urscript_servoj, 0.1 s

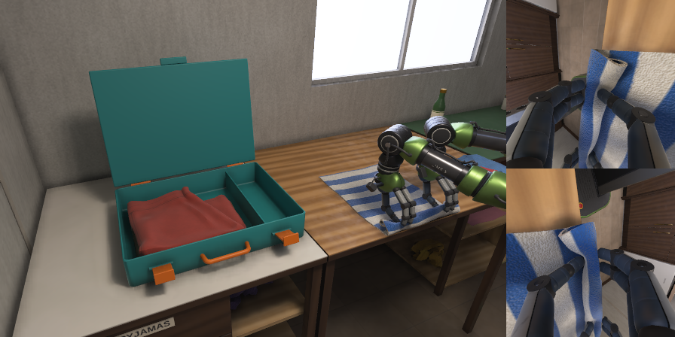R joints -34 43 54 -2 -95 -129, 530 153 32, -58 18 -79, -76 24 61, 19, tips 0 -18 146, 12 17 146, -12 18 147. L joints 7 33 72 1 -103 156, 580 314 33, -58 18 -79, 76 -24 -61, 18, tips 0 18 145, 12 -17 147, -12 -17 147. Torso joints 555. Base. Camera 252 1156 620, 68 -58 -46, -65 -76 -1
servoj([-0.5874, 0.7528, 0.9415, -0.0329, -1.6640, -2.2529]) # right
rq_move(217) # right
set_thumb([0.000, -0.018, 0.146]) # right
set_index([0.012, 0.017, 0.146]) # right
set_middle([-0.012, 0.018, 0.147]) # right
servoj([0.1181, 0.5788, 1.2525, 0.0165, -1.7894, 2.7207]) # left
rq_move(218) # left
set_thumb([0.000, 0.018, 0.145]) # left
set_index([0.012, -0.017, 0.147]) # left
set_middle([-0.012, -0.017, 0.147]) # left
set_torso([0.555])
set_base([0.000, 0.000, 0.0000])

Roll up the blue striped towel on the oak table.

servoj([-0.5969, 0.7418, 0.9680, -0.0566, -1.6657, -2.2464]) # right
set_thumb([0.000, -0.019, 0.146]) # right
set_middle([-0.012, 0.017, 0.146]) # right
servoj([0.1236, 0.5652, 1.2786, 0.0314, -1.7788, 2.7188]) # left
rq_move(211) # left
set_thumb([0.000, 0.021, 0.145]) # left
set_index([0.012, -0.016, 0.147]) # left
set_base([0.000, 0.000, 0.0003])
